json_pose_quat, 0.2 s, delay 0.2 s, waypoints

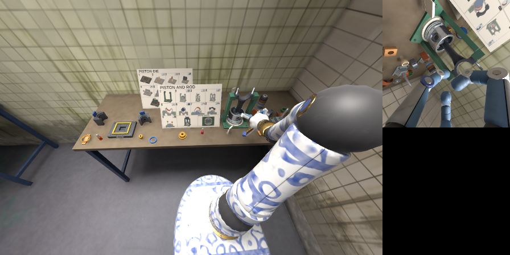R 493 -236 232, 86 -13 -49, 50 20 84, 9, tips 0 0 147, 16 9 108, -17 9 109. Base. Camera 16 145 752, 63 -5 -77, -8 -100 0
{"arm": {"position": [0.493, -0.236, 0.232], "rotation": [0.425, 0.570, 0.647, 0.275], "gripper": 0.009, "thumb": [0.000, 0.000, 0.147], "index": [0.016, 0.009, 0.108], "middle": [-0.017, 0.009, 0.109]}, "base": [0.000, 0.000, 0.000]}

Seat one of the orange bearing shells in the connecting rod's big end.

{"arm": {"position": [0.493, -0.236, 0.234], "rotation": [0.423, 0.571, 0.647, 0.275], "thumb": [0.000, -0.001, 0.147]}, "base": [0.001, 0.000, 0.001]}
